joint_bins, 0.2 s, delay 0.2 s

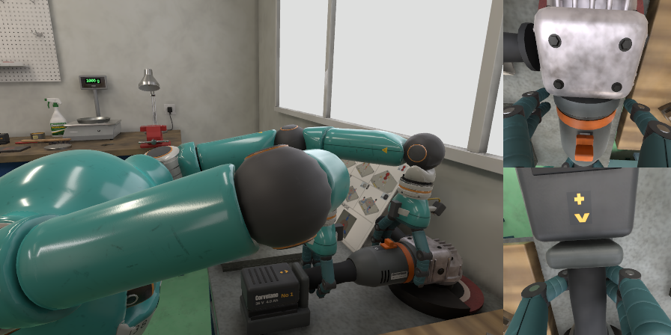R joints 138 32 -95 90 -70 76 154, 468 72 55, 2 -1 -100, -33 94 -1, 2, tips 0 -14 142, 12 5 145, -12 5 145. L joints 126 45 -83 56 -74 96 -32, 636 133 90, -10 -2 -99, 34 -94 -1, 108, tips 0 63 146, 12 -62 147, -12 -62 147. Torso joints 343. Base. Camera 413 -489 455, -13 96 -26, 99 13 -1

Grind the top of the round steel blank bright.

128 128 128 128 128 128 128 0 128 128 128 128 128 128 128 128 128 127 129 128 130 127 126 129 218 128 128 128 128 128 128 128 128 128 128 128 128 128
